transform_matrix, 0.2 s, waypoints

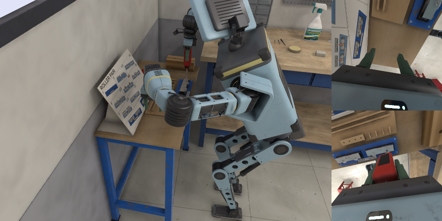R 385 -209 203, 2 0 -100, -1 -100 0, 43. L 492 203 111, 0 0 -100, -100 1 0, 62. Base. Camera 210 1278 951, 16 -78 -61, -98 -21 1
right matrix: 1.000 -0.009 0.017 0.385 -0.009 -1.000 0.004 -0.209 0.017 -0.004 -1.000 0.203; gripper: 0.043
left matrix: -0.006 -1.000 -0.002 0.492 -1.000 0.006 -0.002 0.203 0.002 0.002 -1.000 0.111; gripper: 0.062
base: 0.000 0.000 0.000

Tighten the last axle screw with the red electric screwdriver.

right matrix: 1.000 -0.010 0.017 0.384 -0.010 -1.000 0.004 -0.210 0.017 -0.004 -1.000 0.197; gripper: 0.032
left matrix: -0.003 -1.000 -0.002 0.491 -1.000 0.003 -0.002 0.203 0.002 0.002 -1.000 0.112
